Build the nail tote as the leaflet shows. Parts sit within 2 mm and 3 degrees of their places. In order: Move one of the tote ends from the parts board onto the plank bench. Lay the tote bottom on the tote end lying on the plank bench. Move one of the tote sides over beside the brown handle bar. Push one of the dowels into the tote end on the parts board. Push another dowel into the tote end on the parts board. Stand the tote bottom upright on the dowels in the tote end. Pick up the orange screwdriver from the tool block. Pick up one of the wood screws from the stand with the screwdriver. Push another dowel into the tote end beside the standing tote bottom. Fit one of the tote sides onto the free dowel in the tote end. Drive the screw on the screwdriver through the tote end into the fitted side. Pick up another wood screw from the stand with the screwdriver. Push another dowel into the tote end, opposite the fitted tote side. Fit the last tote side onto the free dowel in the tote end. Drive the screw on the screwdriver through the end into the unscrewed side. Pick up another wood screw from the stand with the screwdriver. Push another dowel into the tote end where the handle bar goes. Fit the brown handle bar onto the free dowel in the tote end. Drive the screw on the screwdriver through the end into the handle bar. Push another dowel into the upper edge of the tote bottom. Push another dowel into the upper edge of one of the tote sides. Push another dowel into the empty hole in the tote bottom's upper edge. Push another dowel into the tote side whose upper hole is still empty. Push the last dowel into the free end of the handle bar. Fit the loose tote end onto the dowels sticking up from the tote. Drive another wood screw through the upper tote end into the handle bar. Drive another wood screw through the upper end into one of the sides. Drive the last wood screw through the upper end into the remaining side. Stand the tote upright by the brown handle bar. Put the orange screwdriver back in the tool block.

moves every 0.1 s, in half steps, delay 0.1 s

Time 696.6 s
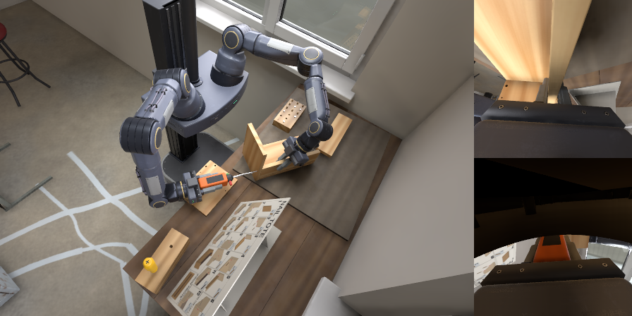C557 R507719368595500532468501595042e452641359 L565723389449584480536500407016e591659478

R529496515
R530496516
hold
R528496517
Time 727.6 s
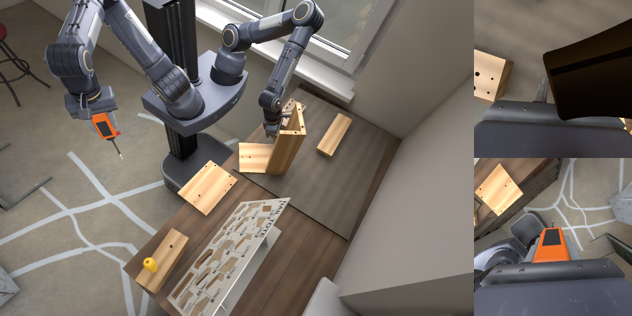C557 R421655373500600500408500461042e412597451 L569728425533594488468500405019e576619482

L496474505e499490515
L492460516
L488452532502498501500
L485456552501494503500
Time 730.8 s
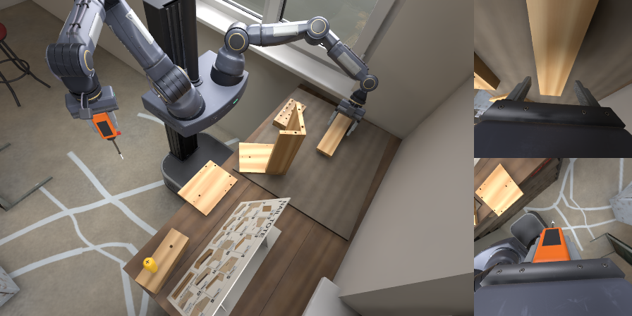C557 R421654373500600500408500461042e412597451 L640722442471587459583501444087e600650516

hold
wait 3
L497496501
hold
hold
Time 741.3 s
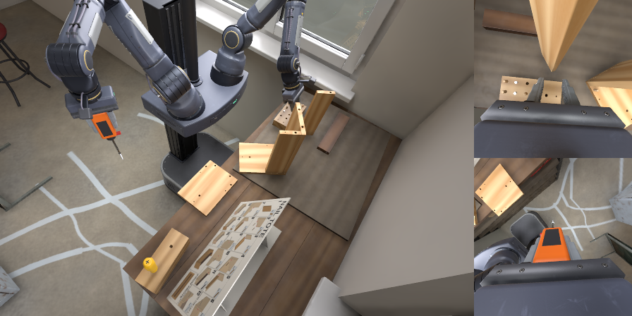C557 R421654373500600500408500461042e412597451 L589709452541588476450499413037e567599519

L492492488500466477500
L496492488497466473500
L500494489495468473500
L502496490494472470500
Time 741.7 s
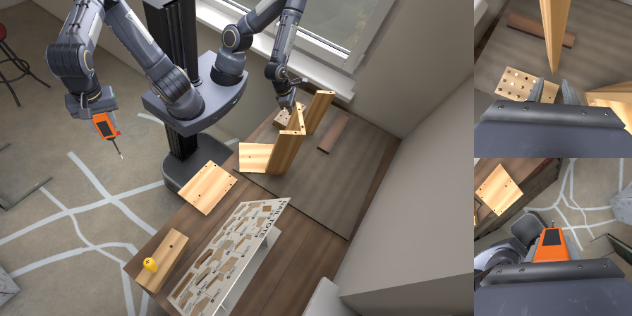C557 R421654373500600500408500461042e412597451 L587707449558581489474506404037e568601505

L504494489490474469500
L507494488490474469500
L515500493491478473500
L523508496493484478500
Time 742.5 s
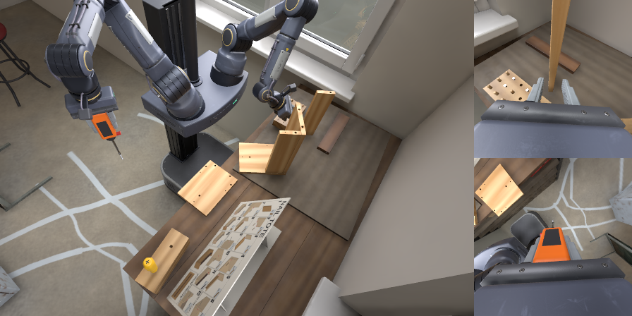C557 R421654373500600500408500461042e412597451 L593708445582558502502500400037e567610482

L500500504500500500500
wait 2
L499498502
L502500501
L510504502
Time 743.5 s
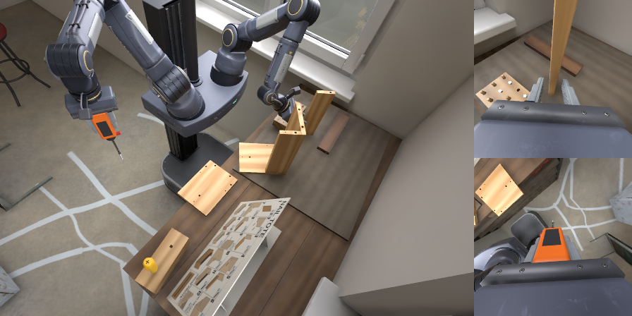C557 R421654373500600500408500461042e412597451 L599712446582557502502500400037e570612482

L537524503
L526518503
L514512503
hold
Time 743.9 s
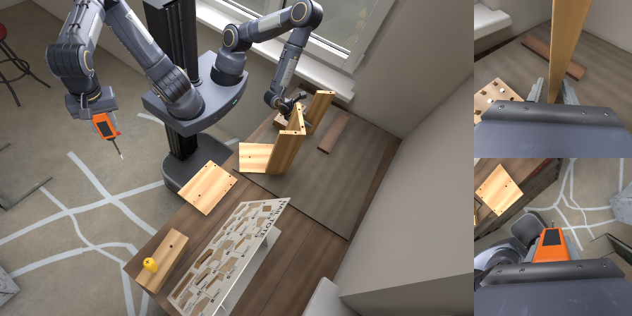C557 R421654373500600500408500461042e412597451 L606717446582558502502500400037e574616482

hold
L499498502500500500464
hold
hold
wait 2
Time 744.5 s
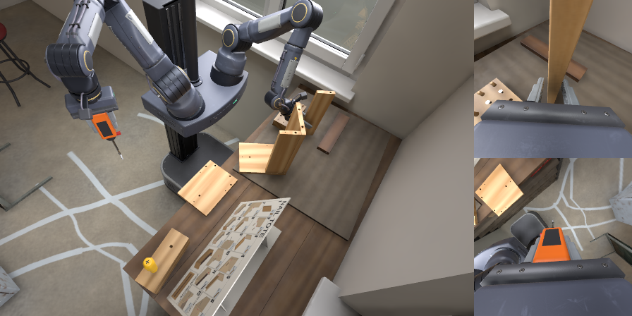C557 R421654373500600500408500461042e412597451 L606718446582558502502500400028e574617482

hold
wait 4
L500500504
hold
hold
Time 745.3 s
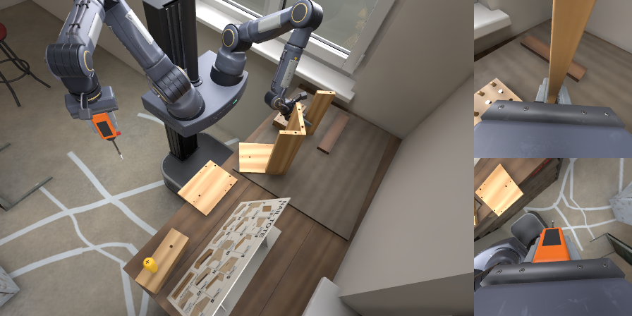C557 R421654373500600500408500461042e412597451 L606718446582557502502500400016e574617482

L500488504500500500500
L500472504
L500448504495500496500
L495430507492500493500
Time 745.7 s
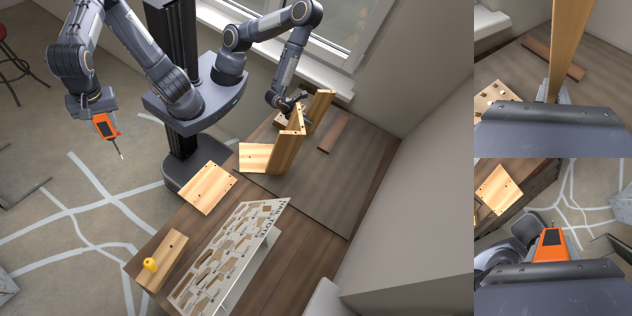C557 R421655373500600500408500461042e413597451 L606715446582558502502500400016e573615484

L482414513485500490500
L463412518481498489500
L431432513
L399460501499498502500e463476495
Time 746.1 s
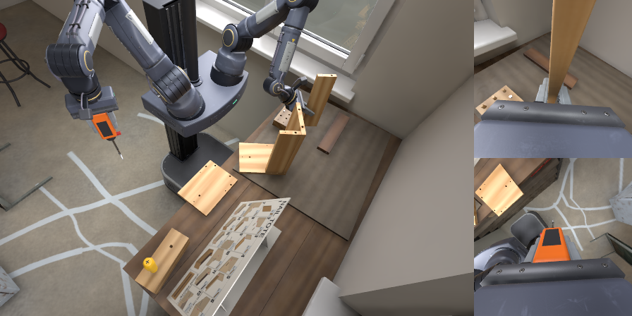C557 R421654373500600500408500461042e413597451 L604702448584554497502492400016e567605493

L379486487509498510500
L375502481514498514500
L376510473512500513500
L379512464508502512500
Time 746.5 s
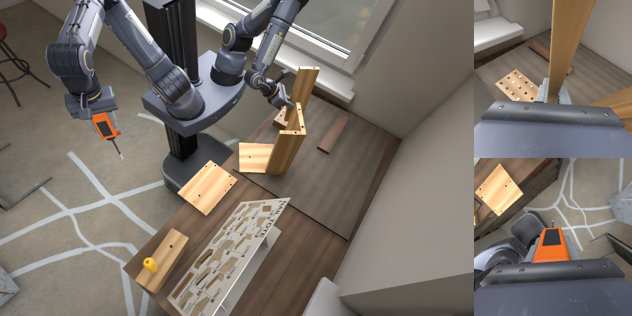C557 R421654373500600500408500461042e412597451 L580695446583556499504494400016e560601488

L388514450504504506500
L407514436502506501500
L444520422501504496500e464544418
L483528419502500494500e480552427
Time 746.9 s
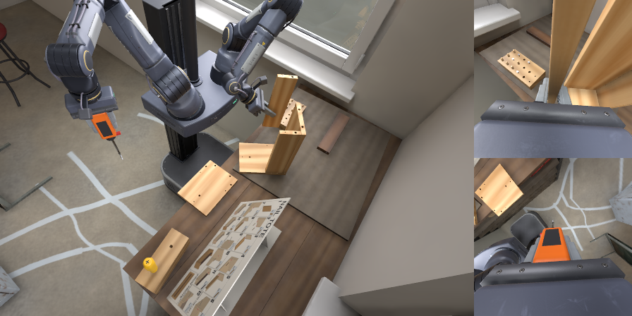C557 R421654373500600500408500461042e412597451 L558697436580560500501498400016e550605473

L519536439504498495500
L534534466503498497500
L532528488
L522520499
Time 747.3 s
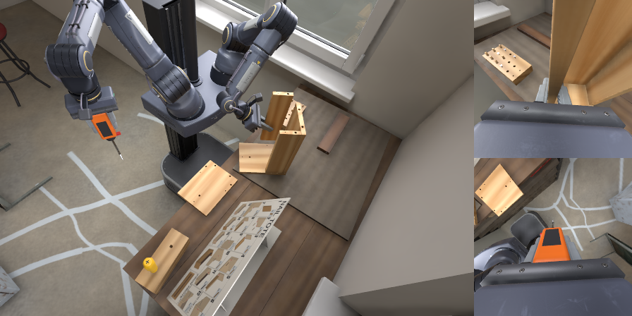C557 R421655372500600500408500461042e412597451 L557703424582557502502500400016e548614461

L510510502
hold
L501498503
hold
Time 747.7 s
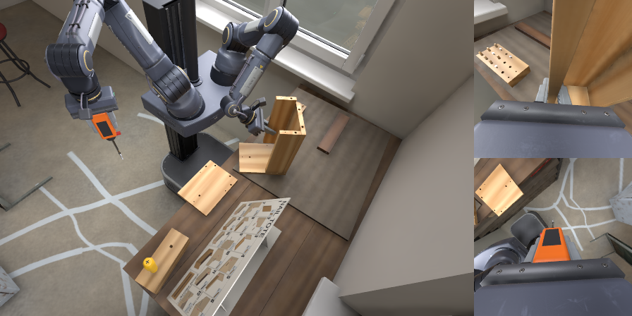C557 R421654373500600500408500461042e412597451 L561707422582557502502500400016e549616460

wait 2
L501500503
L503502503
L505504504
L503506503
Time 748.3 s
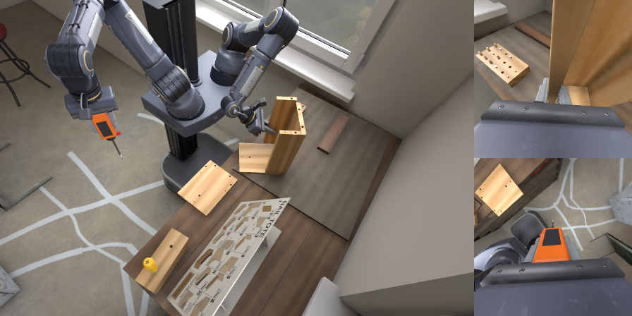C557 R421654373500600500408500461042e412597451 L562707423582557502502500400016e550616460

L501506503
L499506502
hold
hold
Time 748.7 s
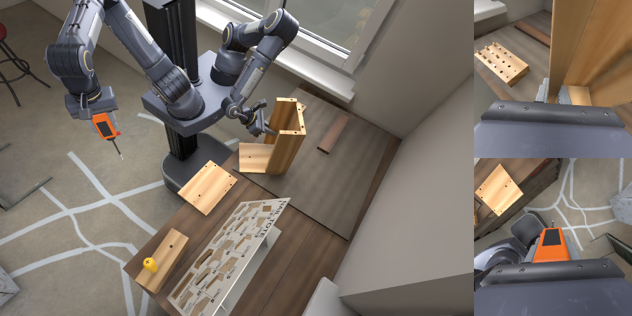C557 R421654373500600500408500461042e412597451 L562709423582557502502500400016e550617460

hold
L499506502
L499514502
L499520502
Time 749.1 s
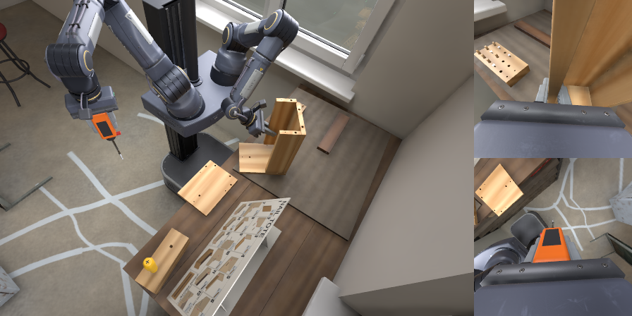C557 R421654373500600500408500461042e412597451 L562710422582557502502500400016e550617459

L499522504
L499528504
L499532502
L499536502
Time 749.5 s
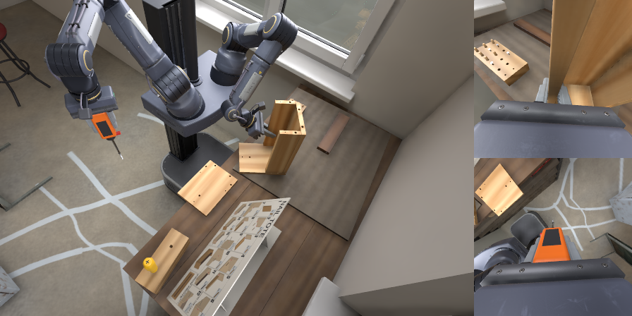C557 R421654373500600500408500461042e412597451 L562712422582556502503500400016e549619457

L499538502
L501534503
hold
L501520503
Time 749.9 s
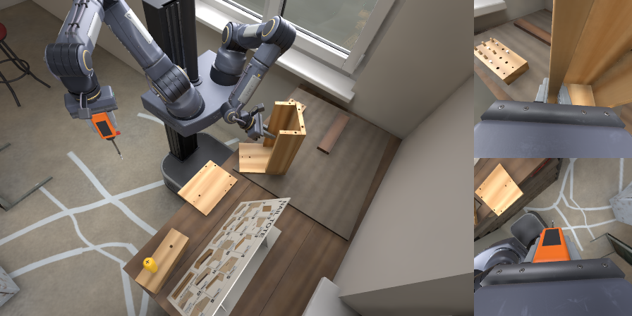C557 R420655373500600500408500461042e412597451 L562714422583555502503500400016e549621456

L500510504e511504504
L499502504
L499494504
L499492504
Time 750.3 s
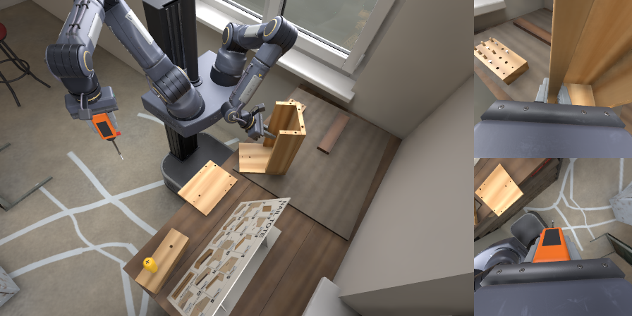C557 R421655373500600500408500461042e412597451 L562714422583556502502500400016e550621456

hold
hold
hold
L488494498498496506500
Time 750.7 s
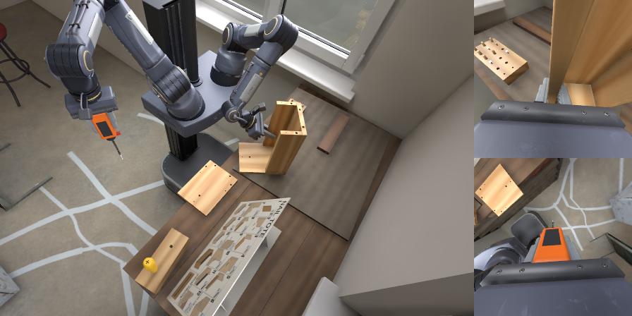C557 R421654373500600500408500461042e412597451 L562714423582557502502501400016e550620457

L475492493497494514500
L454488485496490522500
L439486480495486530500
L422484473495482537500
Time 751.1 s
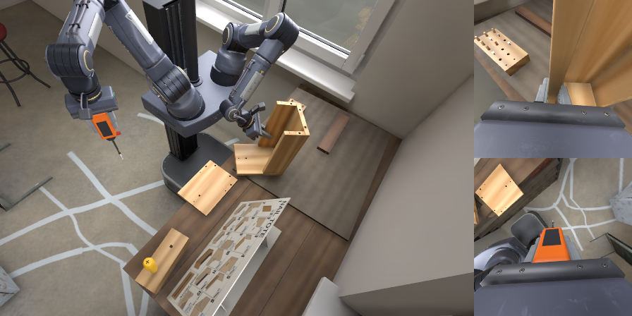C557 R421654373500600500408500461042e412597451 L556712420575566506509500400016e551619458

L416486473492482538500e506504500
L412488474492482540500
L418490478490480539500
L435494485489484541500
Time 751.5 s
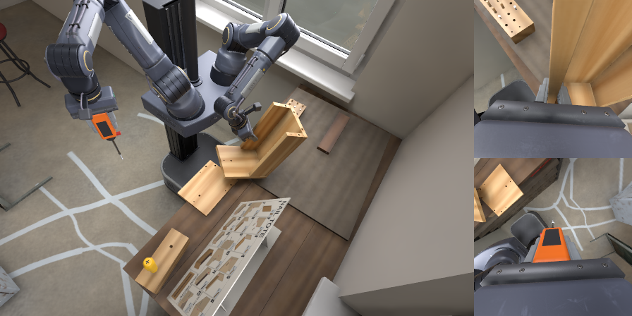C557 R421654373500600500408500461042e412597451 L539710414552584512524499403016e552620458

L456498492487488540500
L487500501487494542500
L514502509488498543500
L530506516488500543500e592516568
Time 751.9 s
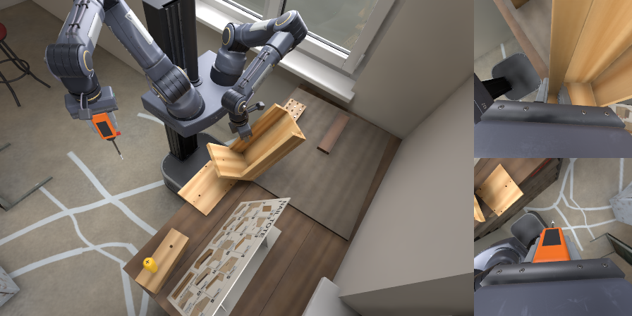C557 R421655373500600500408500461042e412597451 L532710413525597507532498405016e559620463

L536510518487500542500
L537514516487502540500
L537516516489502541500
L533520514489502541500
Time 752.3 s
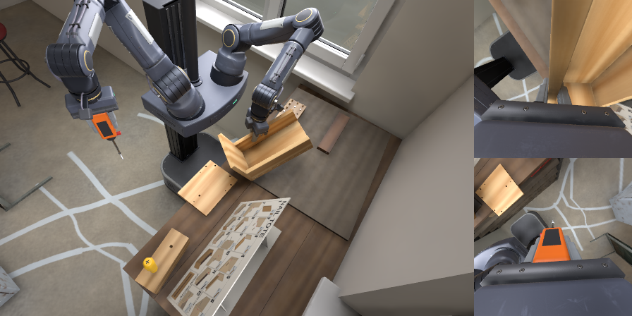C557 R421654373500600500408500461042e412597451 L540713415493600496533499406016e578624479

L530524516488502538500e569566568
L529526515486502538500
L527528514489500536500
L524526511490500533500
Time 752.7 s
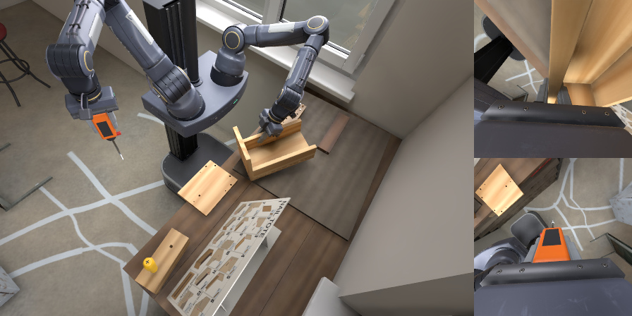C557 R421654373500600500408500461042e412597451 L546718418463592486533499406016e592638494

L518524509490500526500
L512518507494500517500
L507510505497500508500
hold
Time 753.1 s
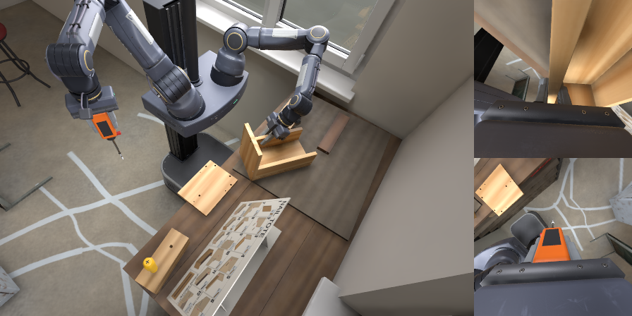C557 R421654373500600500408500461042e412597451 L549723419447582481533499406016e599652503

hold
hold
L501502503500500500500
R502502505500504496500
R505516508500510487500
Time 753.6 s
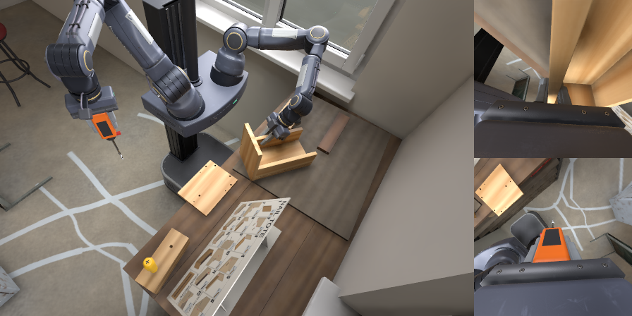C557 R421655373500600500408500461042e412597451 L549723419447582481533499406016e599653503

R510534514505518476500
R516554521509526463500
R523566524512534455500
R530572524517538453500
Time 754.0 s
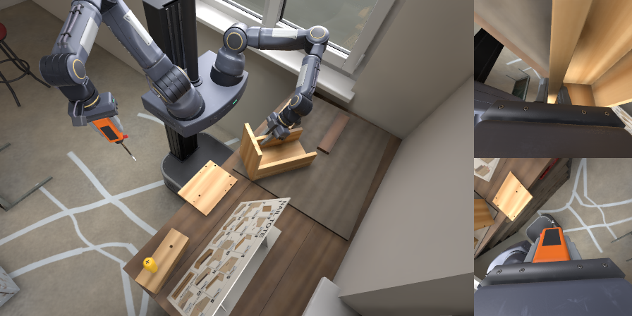C557 R423664376520598503405520475042e411598452 L549723419447582481533499406016e599653503

R535570521526540454500
R538564518532538459500e481506459
R544564520539536463500e477508447
R545560521544532467500
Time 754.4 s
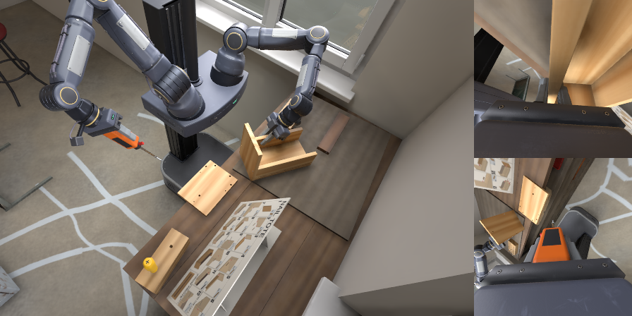C557 R431678379551585511414551508042e408600447 L549723419447582481533499406016e599653503

R549560523548530469500
R552558521551530472500
R555556525553526477500
R559556524557522478500
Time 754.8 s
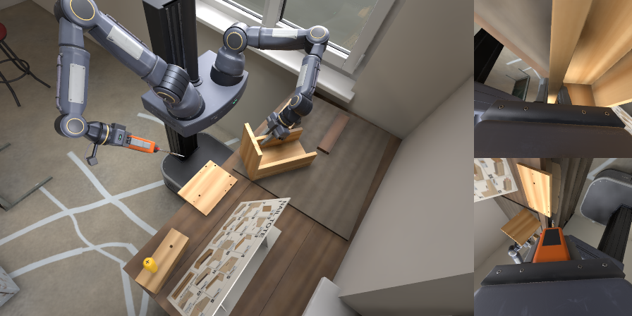C557 R442691383572565524432558545042e401605434 L549723419447582481533499406016e599652503

R562556523557520478500
R564556522558520477500
R566554522557518478500
R567552521557518478500
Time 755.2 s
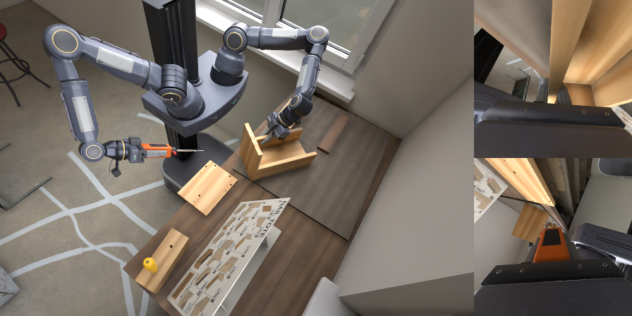C557 R455703388585539535449542575042e389621420 L549723419447582481533500406016e599653503

R570554519559518479500
R567550516557516478500
R564542517552512481500
R561532520539508487500
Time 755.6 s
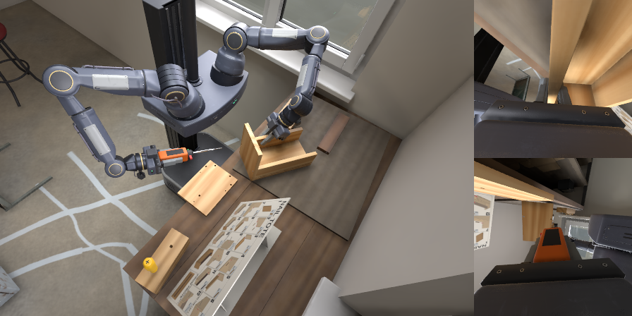C557 R469715391593510535464513592042e382645409 L549723419446582481533500406016e599653503

R558520522526506493500
R554508520
R544500519
R533496514
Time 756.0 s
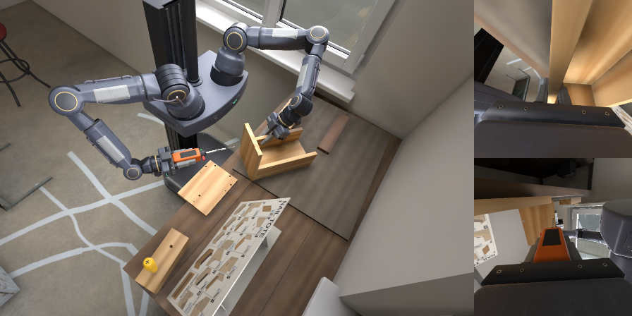C557 R481719395594500533467500594042e381660403 L549723419446582481533500406016e599653503

R520496510
R509498505
hold
hold
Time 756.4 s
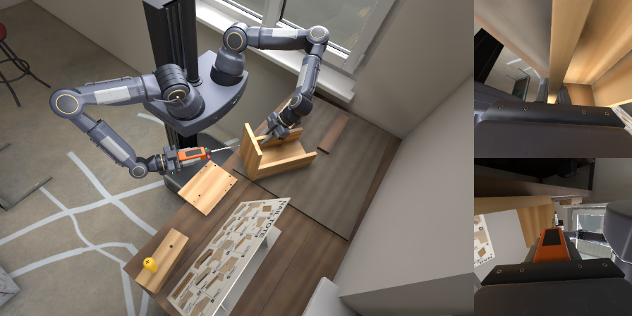C557 R485719396594501533467500594042e382662402 L549723419446582481533500406016e599653503

R499496502501500498500
R500494504
R504494506
R508494507
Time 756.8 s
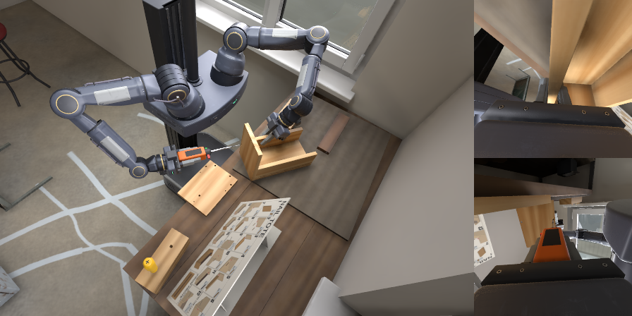C557 R485718396594500533467500594042e381662402 L549723419446582481533500406016e599653503

R511496506
R511496506
R511498506
R511498506
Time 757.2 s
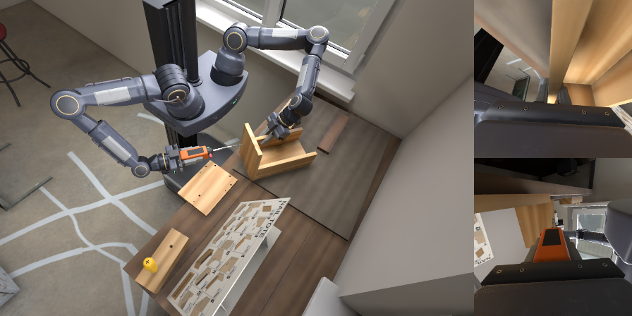C557 R487718397594500533467500594042e382662402 L549723419446582481533500406016e599653503

R511498506
R499496504 L499498502501500498500
hold
hold
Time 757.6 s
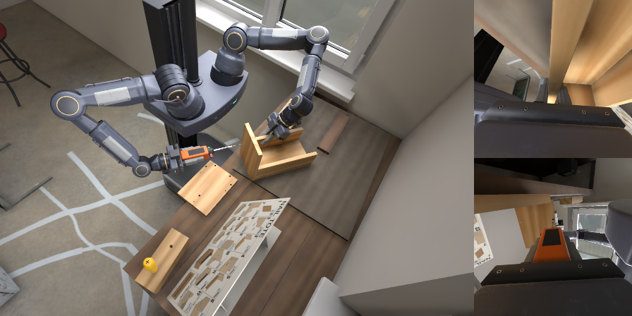C557 R487718397595500533467500595042e382663402 L550723419447582481533500405016e599653503

hold
hold
hold
R496498500
R492498499
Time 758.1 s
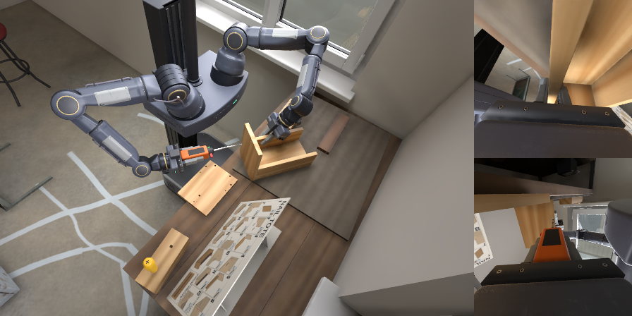C557 R487718397594500533467500594042e382663402 L550723419447582481533500405016e599652503

R488498498
R488498498
R488498498
R491498501
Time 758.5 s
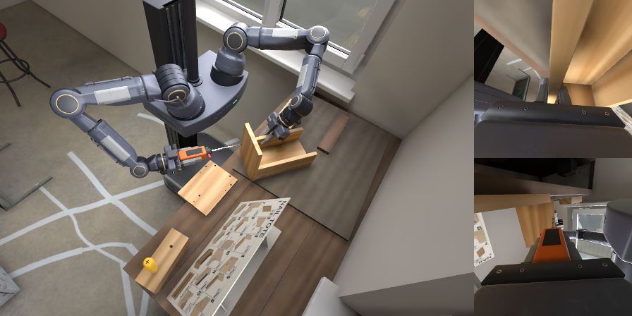C557 R485718397594500533467500594042e381662402 L550723419447582481533500405016e599652503

R493498502
hold
R499498502
hold
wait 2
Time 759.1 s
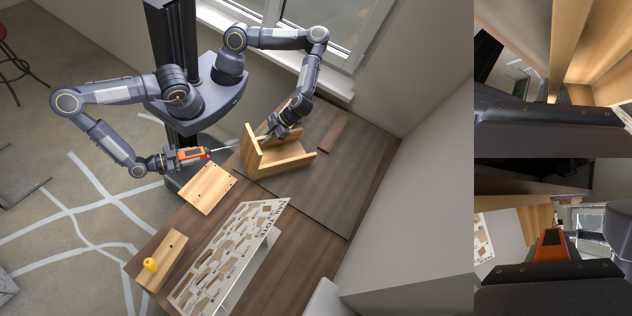C557 R484718396594500533467500594042e381661403 L550723419447582481533500405016e599652503

R501498503
R505498504
R509498505
R510498508
R511498506
R511498506
